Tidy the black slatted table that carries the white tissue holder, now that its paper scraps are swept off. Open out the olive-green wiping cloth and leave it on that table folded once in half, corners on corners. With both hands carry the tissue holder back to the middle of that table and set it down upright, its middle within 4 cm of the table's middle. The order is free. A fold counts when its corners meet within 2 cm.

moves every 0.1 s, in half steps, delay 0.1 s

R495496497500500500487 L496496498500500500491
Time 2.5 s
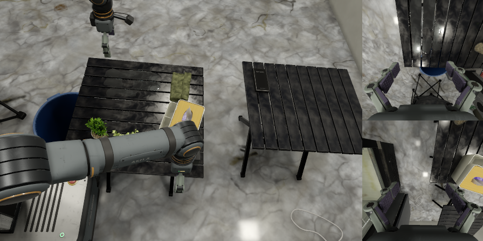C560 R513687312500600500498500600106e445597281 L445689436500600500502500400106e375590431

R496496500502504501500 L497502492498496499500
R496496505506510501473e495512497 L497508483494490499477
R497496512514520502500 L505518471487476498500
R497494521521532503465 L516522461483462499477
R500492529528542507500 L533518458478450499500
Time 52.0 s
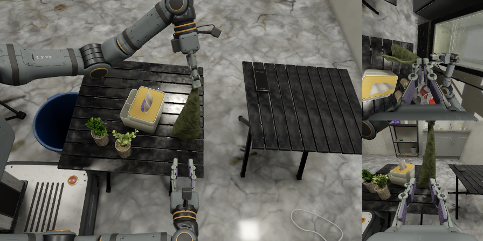C560 R517692319498517599600500502034e437687258 L523657369527572436509432427002e443663390

L500498409493504505500
L499498420494504504500
L499498433494502504500
L499498448
L500498464
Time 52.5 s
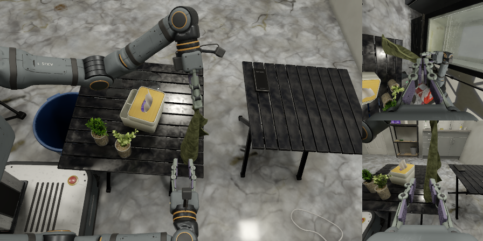C560 R517692319498517599600500502034e437687258 L524657353524570433510429430002e446665381

L499498479
L498498490498500499500
hold
hold
hold
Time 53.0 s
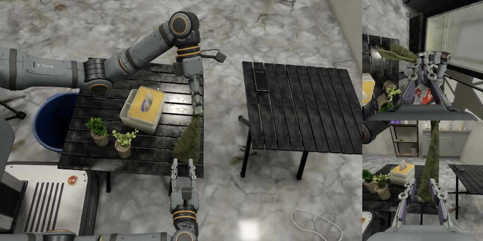C560 R517692319498517599600500502034e437687258 L524657351524569432510429431002e446666380

hold
hold
L497498501
hold
hold
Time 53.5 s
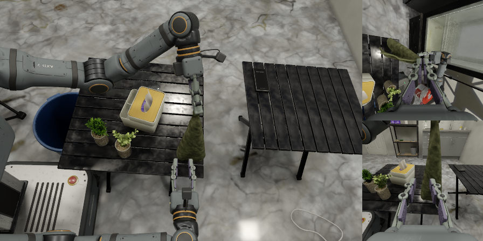C560 R517692319498517599600500502034e437687258 L524657351524569432510429431002e446666380

L498498499
hold
hold
hold
hold
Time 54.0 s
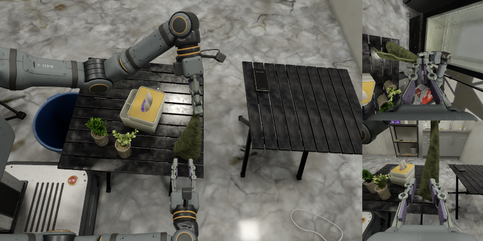C560 R517692319498517599600500502034e437687258 L524657351524569432510429431002e446666380

hold
hold
hold
hold
hold
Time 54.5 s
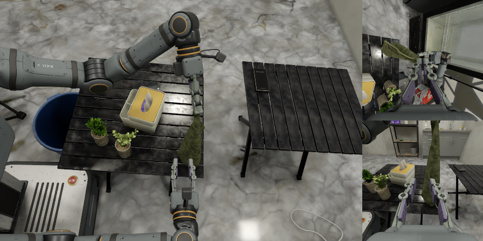C560 R517692319498517599600500502034e437687258 L524657351524569432510429431002e446666380

hold
hold
hold
hold
hold
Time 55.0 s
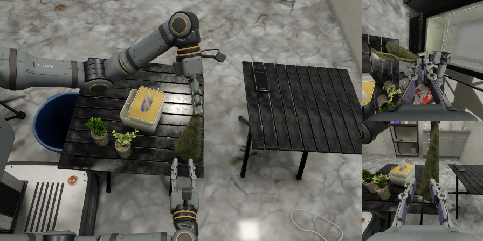C560 R517692319498517599600500502034e437687258 L524657351524569432510429431002e446666380

hold
hold
hold
hold
hold
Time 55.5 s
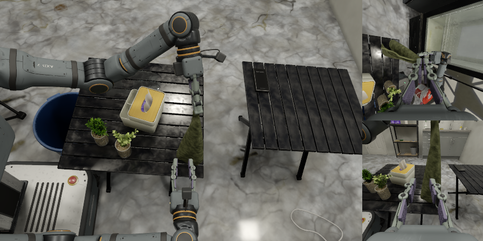C560 R517692319498517599600500502034e437687258 L524657351524569432510429431002e446666380

hold
hold
hold
hold
hold
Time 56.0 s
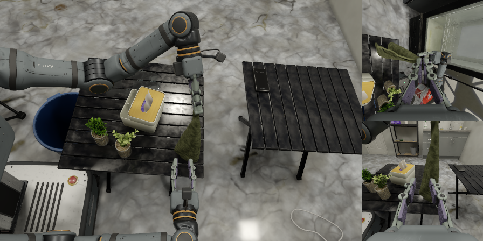C560 R517692319498517599600500502034e437687258 L524657351524569432510429431002e446666380

hold
hold
hold
hold
hold
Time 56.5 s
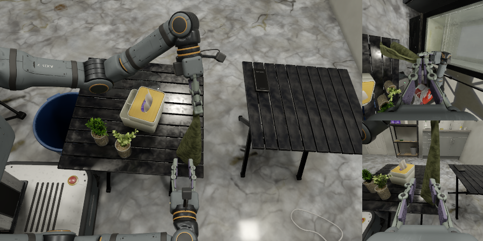C560 R517692319498517599600500502034e437687258 L524657351524569432510429431002e446666380

hold
hold
hold
hold
hold
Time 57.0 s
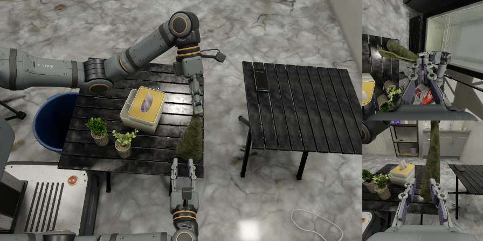C560 R517692319498517599600500502034e437687258 L524657351524569432510429431002e446666380

hold
hold
hold
hold
hold
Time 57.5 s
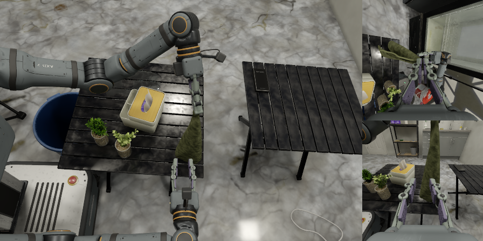C560 R517692319498517599600500502034e437687258 L524657351524569432510429431002e446666380

hold
hold
hold
hold
hold
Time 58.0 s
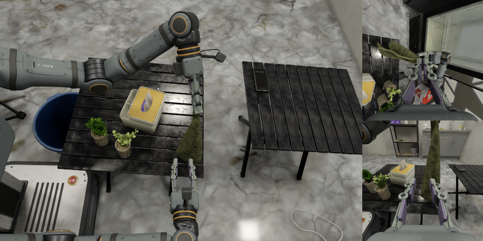C560 R517692319498517599600500502034e437687258 L524657351524569432510429431002e446666380

hold
hold
hold
hold
hold
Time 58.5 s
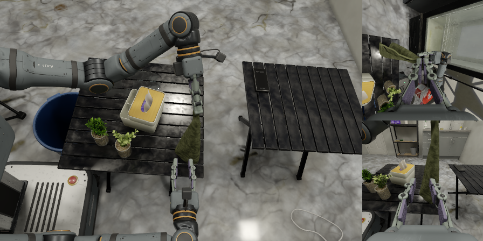C560 R517692319498517599600500502034e437687258 L524657351524569432510429431002e446666380

hold
hold
hold
hold
hold
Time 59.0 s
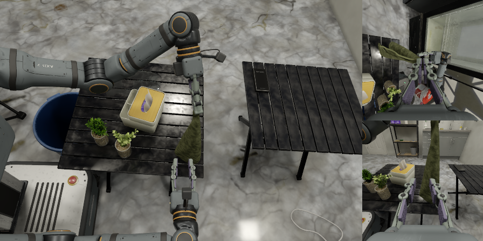C560 R517692319498517599600500502034e437687258 L524657351524569432510429431002e446666380

hold
hold
hold
hold
hold
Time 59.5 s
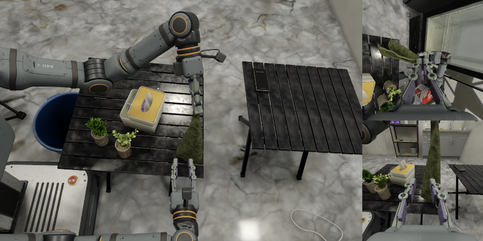C560 R517692319498517599600500502034e437687258 L524657351524569432510429431002e446666380

hold
hold
hold
hold
hold
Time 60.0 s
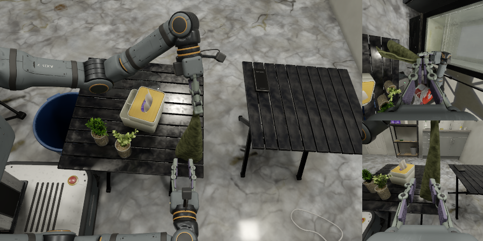C560 R517692319498517599600500502034e437687258 L524657351524569432510429431002e446666380

hold
hold
hold
hold
hold
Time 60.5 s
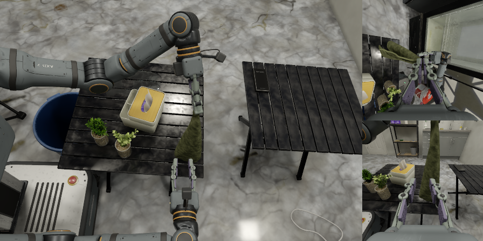C560 R517692319498517599600500502034e437687258 L524657351524569432510429431002e446666380

hold
hold
hold
hold
hold
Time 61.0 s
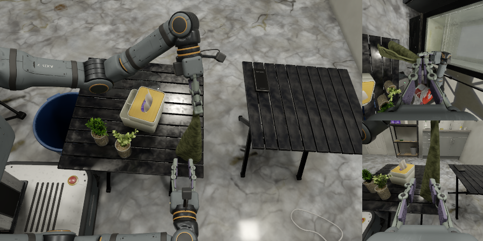C560 R517692319498517599600500502034e437687258 L524657351524569432510429431002e446666380

hold
hold
hold
hold
hold
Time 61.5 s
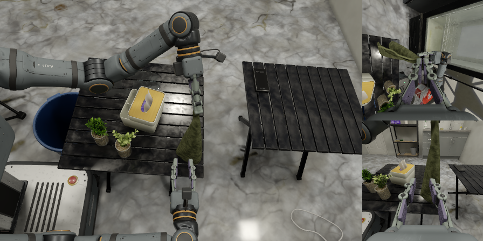C560 R517692319498517599600500502034e437687258 L524657351524569432510429431002e446666380

hold
hold
hold
hold
hold
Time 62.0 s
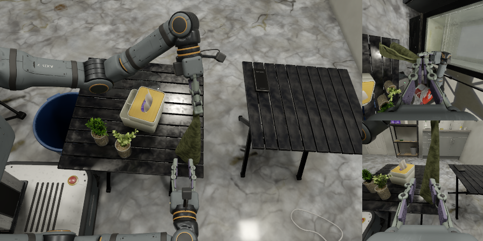C560 R517692319498517599600500502034e437687258 L524657351524569432510429431002e446666380

hold
hold
hold
hold
hold
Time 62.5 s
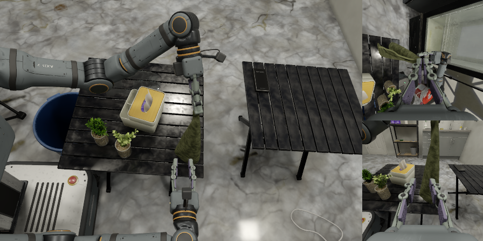C560 R517692319498517599600500502034e437687258 L524657351524569432510429431002e446666380

hold
hold
hold
hold
hold
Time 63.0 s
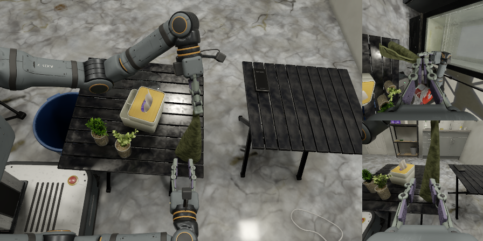C560 R517692319498517599600500502034e437687258 L524657351524569432510429431002e446666380

hold
hold
hold
hold
hold
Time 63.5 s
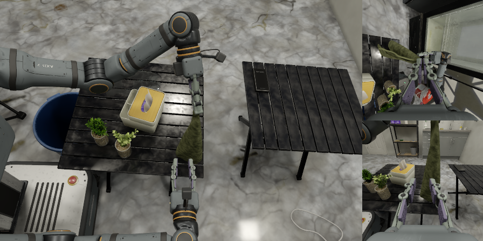C560 R517692319498517599600500502034e437687258 L524657351524569432510429431002e446666380

hold
hold
hold
hold
hold
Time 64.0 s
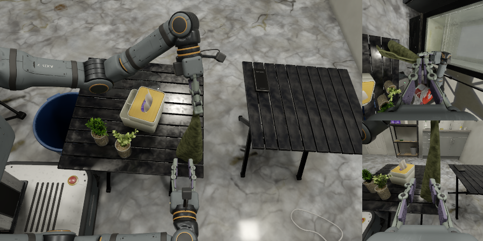C560 R517692319498517599600500502034e437687258 L524657351524569432510429431002e446666380

hold
hold
hold
hold
hold
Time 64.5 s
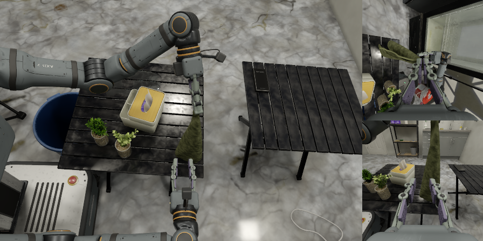C560 R517692319498517599600500502034e437687258 L524657351524569432510429431002e446666380

hold
hold
L497496501502508492500
L497496501505516485500
L496496503508526475500
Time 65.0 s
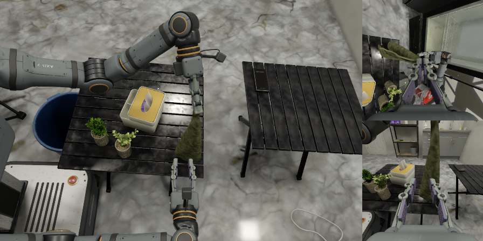C560 R517692319498517599600500502034e437687258 L524657351524569432505429430002e446666380

L496498503510530469500
L497498505511538463500
L496498507514544458500
L496496509518552449500
L496496509520560441500
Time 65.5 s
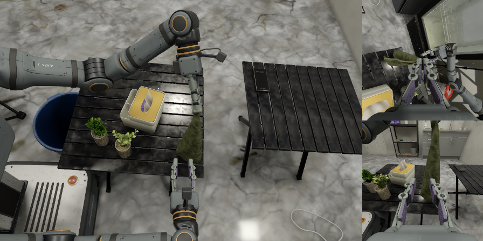C560 R517692319498517599600500502034e437687258 L524657352523569432467439427002e446666381

L495496511524568432500
L495498511525576426500
L494498513529582418500
L494498513529588414500
L494496513530590412500
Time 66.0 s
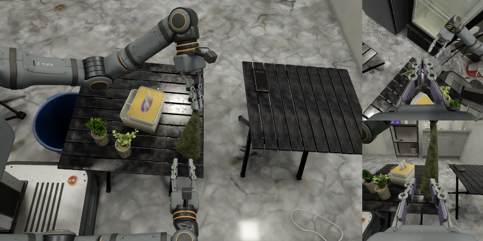C560 R517692319498517599600500502034e437687258 L523657355523569432412485455002e445666383

L496496513530590410500
L496496513530588412500
L494496513530584417500
L495496511526578424500
L496496509523572429500
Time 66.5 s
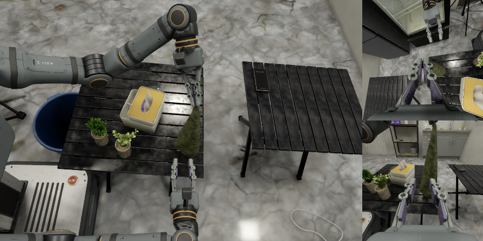C560 R517692319498517599600500502034e437687258 L522657358523570432413546517002e444665385

L496496507522564437500
L496498507518554444500
L495498506516546454500
L495498506512538461500
L496496505511532468500
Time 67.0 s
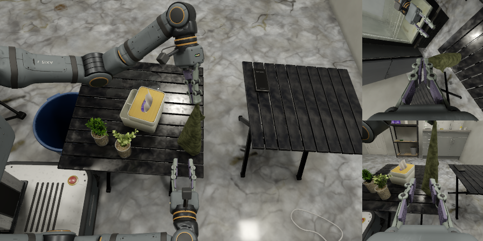C560 R517692319498517599600500502034e437687258 L522657359524569432449568552002e444665386

L496496503509528473500
L497496501507518481500
hold
hold
hold
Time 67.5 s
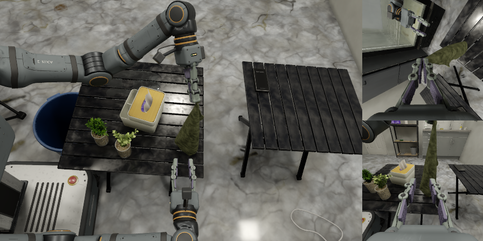C560 R517692319498517599600500502034e437687258 L522657360524569432465571561002e444665387

hold
L498498499500502500500
hold
hold
hold
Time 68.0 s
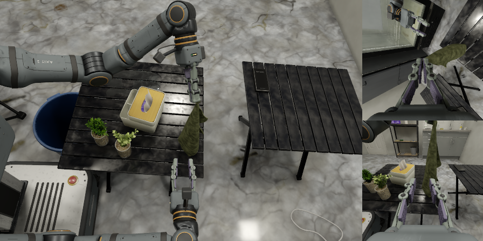C560 R517692319498517599600500502034e437687258 L522657360523569432465571561002e444665386

hold
hold
hold
hold
hold
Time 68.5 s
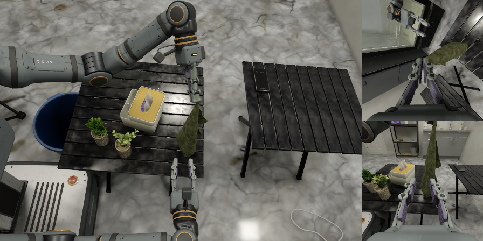C560 R517692319498517599600500502034e437687258 L522657360523569432465571561002e444665386

hold
hold
hold
hold
hold
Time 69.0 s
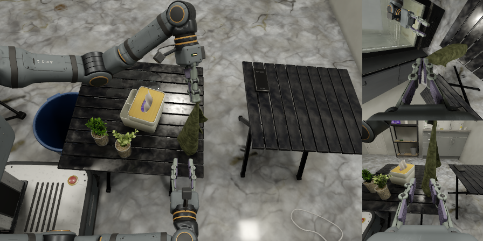C560 R517692319498517599600500502034e437687258 L522657360523569432465571561002e444665386

hold
hold
hold
hold
hold
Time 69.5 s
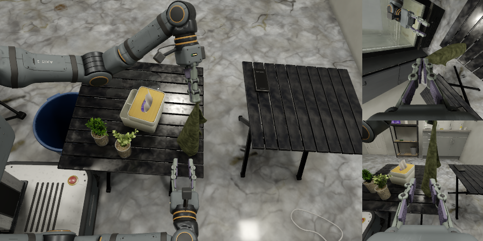C560 R517692319498517599600500502034e437687258 L522657360523569432465571561002e444665386

hold
hold
hold
hold
hold
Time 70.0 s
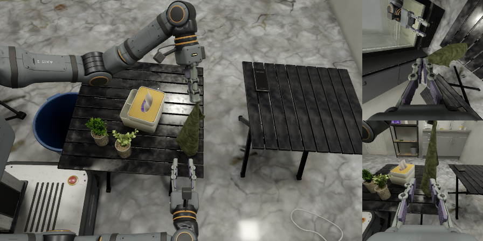C560 R517692319498517599600500502034e437687258 L522657360523569432465571561002e444665386

hold
hold
hold
hold
hold
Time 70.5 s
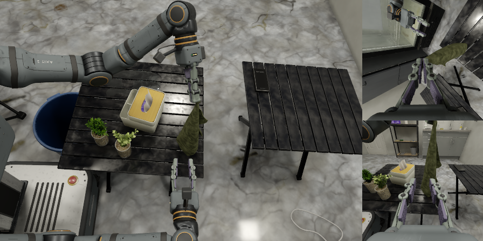C560 R517692319498517599600500502034e437687258 L522657360523569432465571561002e444665386

hold
hold
hold
hold
hold
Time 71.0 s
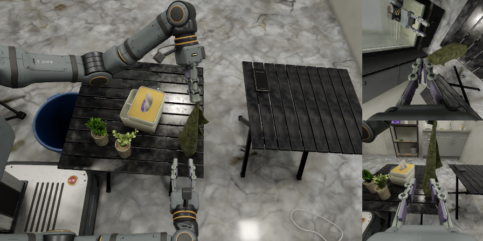C560 R517692319498517599600500502034e437687258 L522657360523569432465571561002e444665386

hold
hold
hold
hold
hold
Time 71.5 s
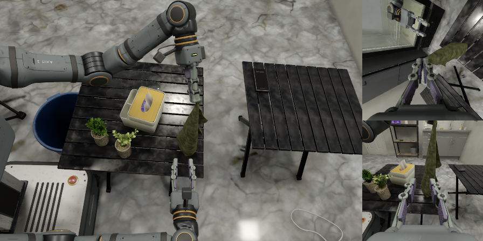C560 R517692319498517599600500502034e437687258 L522657360523569432465571561002e444665386

hold
hold
hold
hold
hold
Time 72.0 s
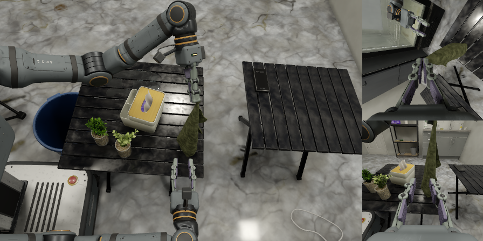C560 R517692319498517599600500502034e437687258 L522657360523569432465571561002e444665386

hold
hold
hold
hold
hold
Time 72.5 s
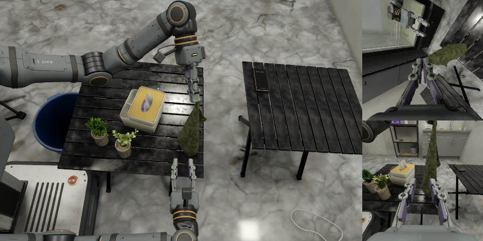C560 R517692319498517599600500502034e437687258 L522657360523569432465571561002e444665386

hold
hold
L504494497503500499500
L513494495507498499500
L528494493512498497500
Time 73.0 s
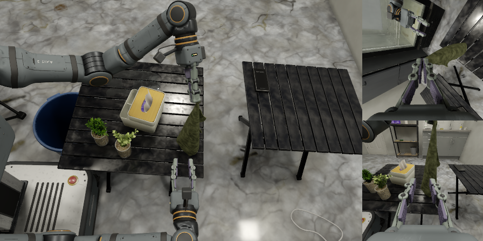C560 R517692319498517599600500502034e437687258 L523657360523570433465571562002e445664386

L540496491520498496500
L549500486528500498500
L551500483534502499500
L546502478538506499500
L538500476543508499500
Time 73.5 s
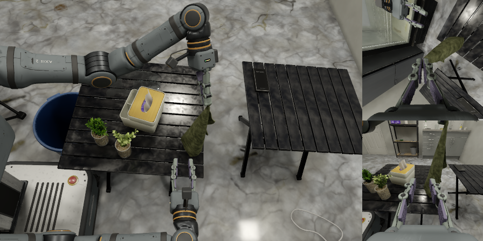C560 R517692319498517599600500502034e437687258 L533657357523581446466559574002e451653377

L528498478545510500500
L519496478545512500500
L512496479544512501500
L506494478541514502500
L501492480543516503500
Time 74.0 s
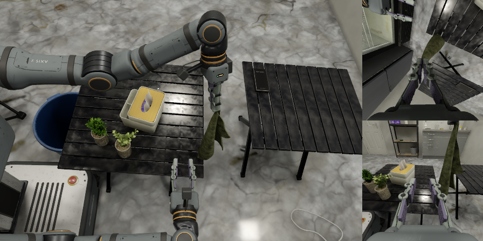C560 R517692319498517599600500502034e437687258 L537657353518594471473533590002e455641365

L495490482541516502500
L492490485540516504500
L491490487536514504500
L491492491530512503500
L492496494521510502500
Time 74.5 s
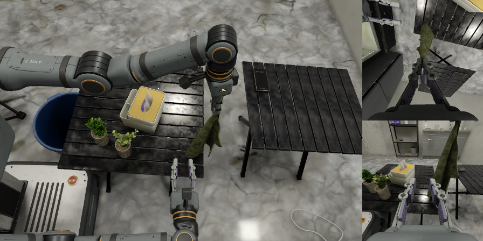C560 R517692319498517599600500502034e437687258 L537656350513599495483507598002e455632356

hold
L496498500506502501500
L496498500
hold
hold
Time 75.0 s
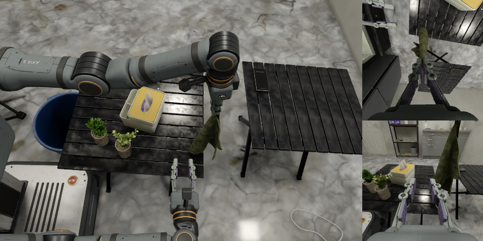C560 R517692319498517599600500502034e437687258 L537656350513599500485502599002e455631355

hold
hold
L494498499
hold
hold
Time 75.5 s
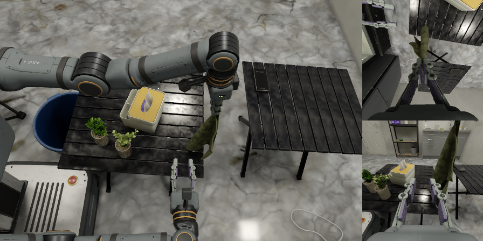C560 R517692319498517599600500502034e437687258 L537656350513599500485502599002e455632355

hold
hold
hold
hold
hold
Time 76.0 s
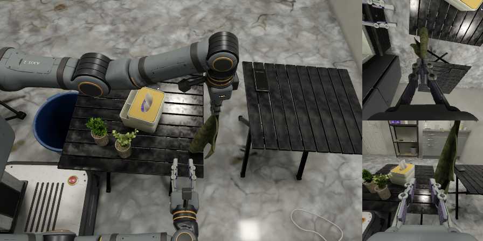C560 R517692319498517599600500502034e437687258 L537656350513599500485502599002e455632355

hold
hold
hold
hold
hold
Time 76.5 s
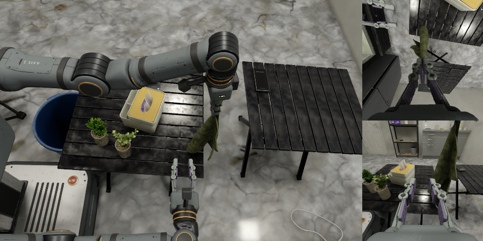C560 R517692319498517599600500502034e437687258 L537656350513599500485502599002e455632355

hold
hold
hold
hold
hold
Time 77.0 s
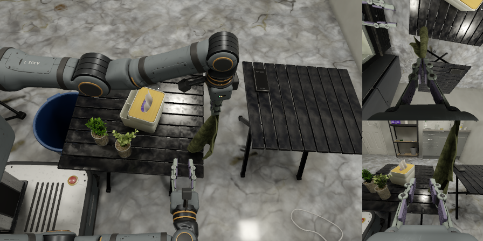C560 R517692319498517599600500502034e437687258 L537656350513599500485502599002e455632355

hold
hold
hold
hold
hold
